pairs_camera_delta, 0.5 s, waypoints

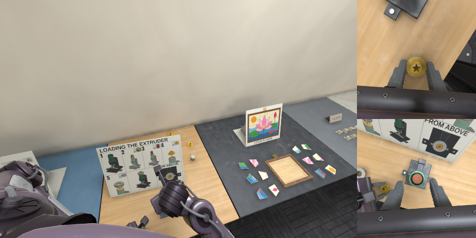R -54 302 527, -20 45 87, 81 -42 41, 46. L -152 528 600, 24 52 82, 66 53 -53, 35. Base. Head 14 45. Camera 822, 0 -71 -71

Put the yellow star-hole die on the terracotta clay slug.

R: position x=+0 y=+0 z=+0 | L: position x=+0 y=+0 z=+0 rotation rx=+0.1 ry=+0.0 rz=+0.0 grip=-35 | base forward=+0 left=+0 turn_left=+0.0 | head pan=+0.1 tilt=+0.1
